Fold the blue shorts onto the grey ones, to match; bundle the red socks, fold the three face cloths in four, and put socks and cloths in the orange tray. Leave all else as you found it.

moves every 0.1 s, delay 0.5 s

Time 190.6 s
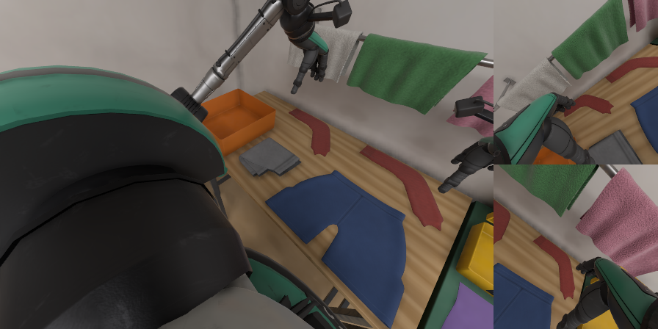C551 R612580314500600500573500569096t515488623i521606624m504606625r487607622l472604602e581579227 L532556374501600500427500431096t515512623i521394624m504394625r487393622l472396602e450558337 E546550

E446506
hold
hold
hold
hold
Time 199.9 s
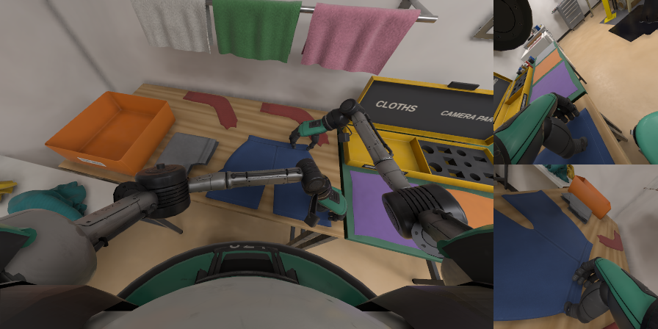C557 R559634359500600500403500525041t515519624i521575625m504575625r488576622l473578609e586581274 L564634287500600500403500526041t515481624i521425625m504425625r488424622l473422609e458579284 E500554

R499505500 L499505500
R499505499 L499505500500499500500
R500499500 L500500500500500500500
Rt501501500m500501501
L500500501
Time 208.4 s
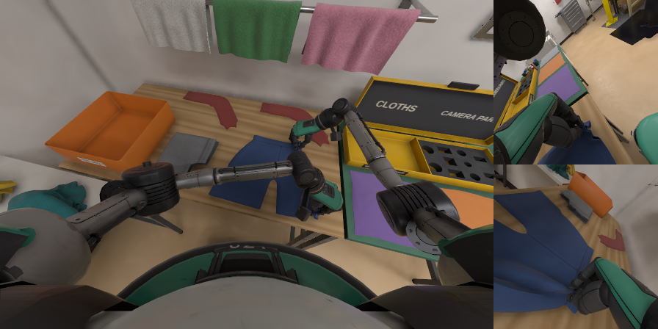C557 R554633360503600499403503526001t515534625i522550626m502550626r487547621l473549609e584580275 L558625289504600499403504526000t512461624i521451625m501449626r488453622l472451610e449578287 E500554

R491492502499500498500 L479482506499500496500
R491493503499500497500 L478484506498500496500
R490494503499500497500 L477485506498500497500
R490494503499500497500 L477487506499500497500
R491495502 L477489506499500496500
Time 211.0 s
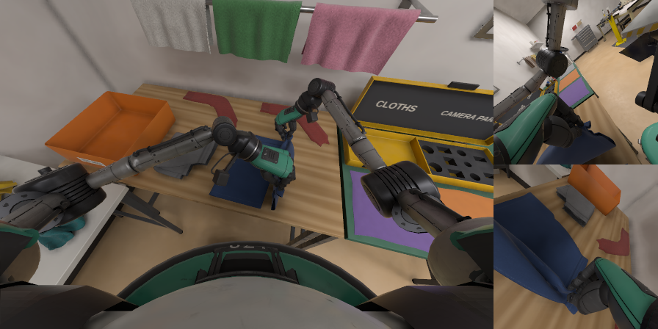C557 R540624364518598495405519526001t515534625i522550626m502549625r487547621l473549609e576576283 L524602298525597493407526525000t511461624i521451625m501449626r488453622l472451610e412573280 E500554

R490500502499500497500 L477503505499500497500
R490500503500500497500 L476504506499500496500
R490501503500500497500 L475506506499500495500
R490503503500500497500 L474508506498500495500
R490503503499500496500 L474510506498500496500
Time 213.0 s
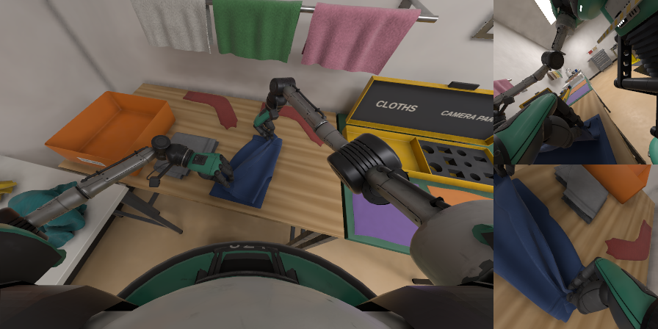C557 R524629368540591490412541523000t516535625i522551626m502548625r487547621l473549609e557567294 L485621309555583485420556521000t511461624i521451625m501449626r487452623l472451610e395575258 E500554

L500500499
hold
hold
R500500500 L501502499
R500501500 L502504499499500499500
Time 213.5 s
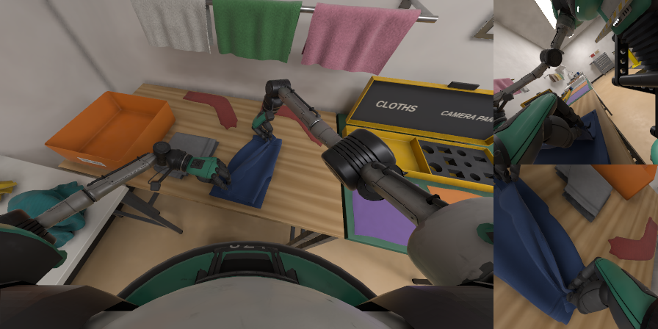C557 R523631369542590489413544523000t517535625i522551626m502548625r487547621l473549609e554566295 L483626309557581484422559521000t511461624i521451625m501449626r487452623l472451610e396577258 E500554

R500502500500499499500 L503507499
R500503499500499498500 L503508499500499499500
R500503499499500498500 L503508499500499499500
R500503499 L503508500
R499501500500500499500 L503507500500500499500
R500501500 L502506500
R500501500500500499500 L501503500
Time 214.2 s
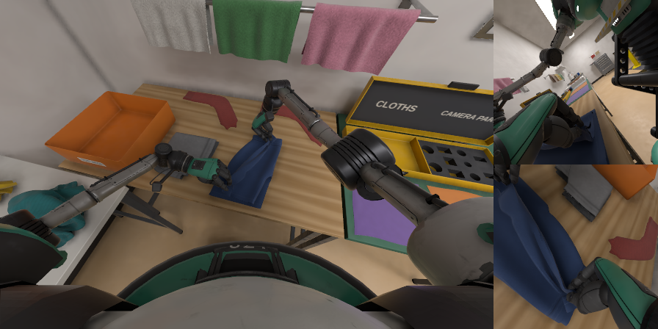C557 R523631369543590489413544523000t517535625i522551626m502548625r487547621l473549609e554566295 L484628309558580484423560521000t511461624i521451625m501449626r487452622l472451610e398578258 E500554

hold
hold
hold
R501499499t504539480i497478489m503491495r500502501l499502500 Lt508464481i497519490m504511494r500498500l500498500
Rt501520491i499498498m502503498r499512502l498509501 Lt506484492i499500499m503500497r499493501l499493501
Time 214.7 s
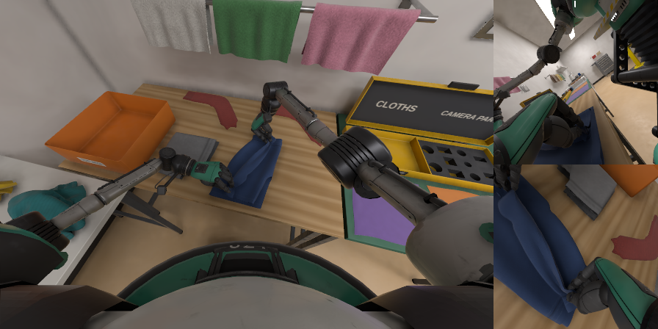C557 R523633368545589488414546523000t517535625i522551626m502548625r487547621l473549609e552565295 L485632309560579484424562520000t511461624i521451625m501449626r487452622l472451610e400580258 E500554

Rt499496499i499514501m501520502r498524502l498520501 L501500501t504509500i500485501m500482501r499479500l499481501
Rt498486500i500519500m500523500r499523500l500522500 Lt503518501i500478500m500484500r499478500l500480500
Rt498480501i499520499m501520499r501515499l501514499 L500499500t503523502i499478499m500484499r501483499
Rt499485501i500512498m501509499l501508499 Lt501516501i499486499m501491499r501491499
R500499500t500495500i500504499r501502499l501504499 L500499500t500505500i499496500m500495499r501497499l501494499
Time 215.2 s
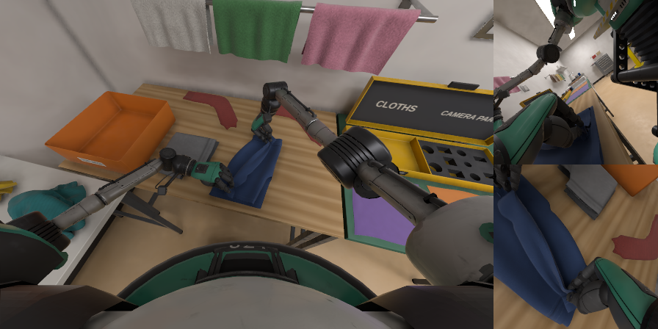C557 R523633368545588488415547523000t517536624i521552626m504550625r487550622l472551609e552565295 L485632309559579484424561520000t512460624i522450625m505447626r487450622l472449610e400580258 E500554

R500498500m500499501 L500498500i500501500
R499498500
R499498500i500499500 L499497501l500499500
R498497500 L498497501
R498496500 L498496500
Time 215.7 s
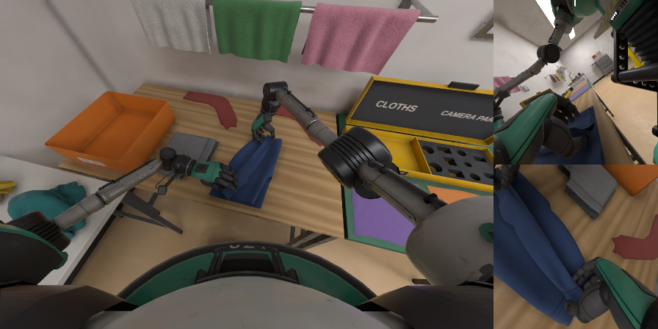C557 R523633368545588488415547523039t515520624i521574625m504574625r487573622l472573609e552565295 L485632310559579484424561520039t516480624i521426625m504427625r487427622l472428610e400580258 E500554

R498496500 L498496500
R498496500 L498496500
R497496501 L497496501
R497496501 L497496501
R498497500 L498497501
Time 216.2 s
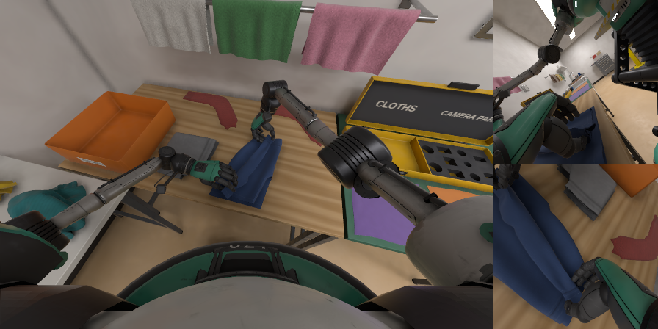C557 R523631368545588488415547523037t515521624i521573625m504573626r487573621l472575609e552565295 L485631310559579484424561520037t515479624i521427625m504427625r488427621l472425609e400580258 E500554

hold
hold
hold
R500498499500500502500t500494500i500506500m500506499r500506500l500506500 L501497500500501501500t500506500i500494500m500494500r500493500l500494500
R499495499500501503500t500489500i500512500m500512499r500512500l501509501 L501494501501502503500t500511500i500488500m500489500r500488500l500488500
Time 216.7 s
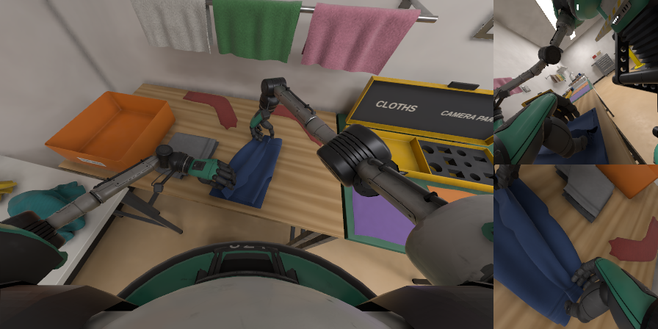C557 R521629369545588488415547523037t515521624i521573625m504573626r487573621l472575609e552564296 L483629310559579484424561520037t515479624i521427625m504427625r488427621l472425609e399579258 E500554

R499493498501501504500t500484500i500516500m500517500r500515500l501513500 L501493502501502505500t500516500i500484500m500484500r500484500l501487500
R499493498501501505500t500482500i500518500m500518500r500518500l500514498 L502493503501502505500t500518500i500482500m500483500r500483500l501487498
R499493497501502506500t500481500i500518500m500518500r500515500l500514496 L503492503502502506500t500519500i500482500m500482500r500483500l500488496
R499493497502502507500t500482499i500514500m500517500r500517500l500513495 L503492504502502507500t500518498i500486500m500482500r500485500l499487494
R498493497502502507500l499511495 L503492505503503508500m500488500l499489495
R498494496502502508500i500505499r500507500 L504493505503503509500i500495499r500493500
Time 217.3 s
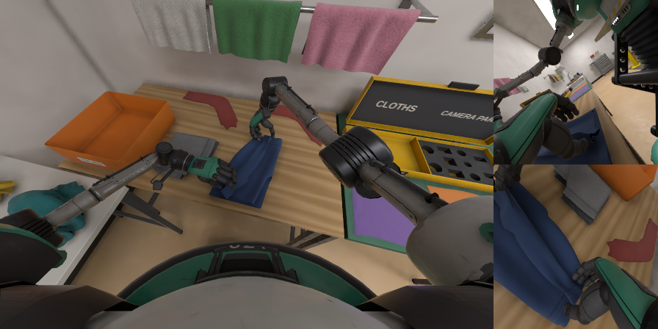C557 R521628368542590489413543524057t515511624i521583625m504583625r487584622l473584610e554566295 L483627311556581484422558522057t515489625i521416625m504417625r487416621l472413609e398578259 E500554

R497495496502502509500r500503500 L505495506503503510500
R498496496503503509500 L506496507503504510500e504492516
R497498496503503509500 L506497507504504510500
R498500495503503509500 L506498508505504511500
R496500494503503510500 L507499508505504512500
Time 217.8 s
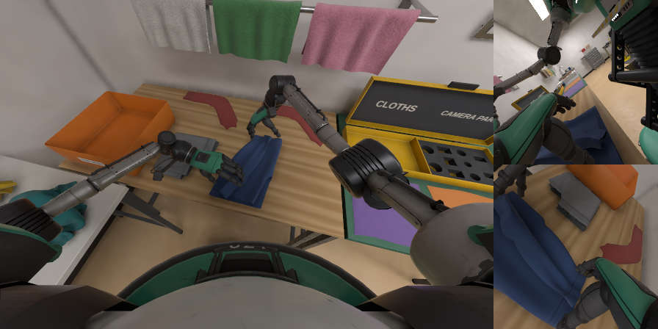C557 R520624367530595491409531528096t515488623i521604625m504606625r487605622l472603603e560571291 L485624313543589485416546528096t515512623i521396625m504394625r487396622l472397603e398575264 E500554

R496501494503503510500 L508499509505504513500
R496502494503503510500 L509501509505504513500
R497502495504503509500 L510502510506504513500
R496503494504503509500 L510503510506504512500
R496504494503502509500 L510503510506504512500
